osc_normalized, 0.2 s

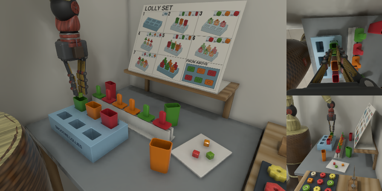R 429 108 141, 0 -1 -100, 100 -10 0, 17. Camera 74 -431 394, 75 51 -42, 57 -82 1

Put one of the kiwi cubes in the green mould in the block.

[-0.001, -0.003, -0.020, 0.000, 0.000, 0.000, 0.75]
